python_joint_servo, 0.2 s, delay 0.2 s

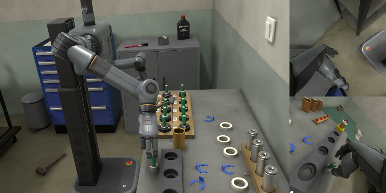R joints -11 110 -23 102 64 -63 115, 412 -675 947, -1 0 -100, -2 -100 0, 39, tips 17 19 123, 26 74 124, 6 75 125, -13 40 66. L joints -32 18 -8 132 8 -100 8, 238 316 776, -62 9 -78, -78 -5 62, 96, tips 17 13 122, 29 -106 123, 6 -107 125, -18 -107 121. Torso joints 674. Base. Camera 492 -1485 1543, -10 90 -42, 99 8 -8
right.servo_j([-0.191, 1.928, -0.407, 1.780, 1.118, -1.107, 2.007])
right.gripper.move(0.039)
right.move_thumb(0.017, 0.019, 0.123)
right.move_index(0.026, 0.074, 0.124)
right.move_middle(0.006, 0.075, 0.125)
right.move_ring(-0.013, 0.040, 0.066)
left.servo_j([-0.562, 0.317, -0.143, 2.307, 0.142, -1.747, 0.140])
left.gripper.move(0.096)
left.move_thumb(0.017, 0.013, 0.122)
left.move_index(0.029, -0.106, 0.123)
left.move_middle(0.006, -0.107, 0.125)
left.move_ring(-0.018, -0.107, 0.121)
torso.move(0.674)
base.move(0.000, 0.000, 0.000)

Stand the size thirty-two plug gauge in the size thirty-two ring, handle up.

right.servo_j([-0.175, 1.842, -0.410, 1.760, 1.043, -1.138, 2.005])
right.gripper.move(0.030)
right.move_thumb(0.017, 0.024, 0.123)
right.move_index(0.026, 0.070, 0.124)
right.move_middle(0.006, 0.069, 0.125)
